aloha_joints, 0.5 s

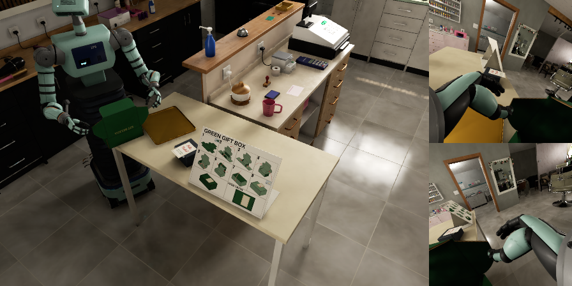R joints 14 17 6 111 62 -69 69, 522 -199 1045, 33 82 -46, 93 -37 0, 33, tips 13 18 104, 17 63 105, 4 64 105. L joints 11 14 0 117 50 -67 79, 510 169 1045, 39 -80 -45, -90 -44 0, 33, tips 13 -18 104, 17 -63 105, 4 -64 105. Torso joints 342. Base. Camera 2054 -368 2113, -64 40 -65, 55 84 -2
[0.193, 0.250, 0.004, 2.039, 0.871, -1.163, 1.372, 0.41, 0.013, -0.018, 0.104, 0.017, -0.063, 0.105, 0.004, -0.064, 0.105, 0.238, 0.288, 0.109, 1.940, 1.090, -1.206, 1.202, 0.41, 0.013, 0.018, 0.104, 0.017, 0.063, 0.105, 0.004, 0.064, 0.105, 0.342, 0.000, 0.000, 0.000]

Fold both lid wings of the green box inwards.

[0.232, 0.212, -0.108, 2.028, 0.712, -1.148, 1.484, 0.29, 0.013, -0.020, 0.104, 0.017, -0.059, 0.105, 0.004, -0.060, 0.105, 0.263, 0.236, 0.020, 1.949, 0.957, -1.182, 1.276, 0.30, 0.013, 0.020, 0.104, 0.017, 0.059, 0.105, 0.003, 0.059, 0.105, 0.342, 0.000, 0.000, 0.000]
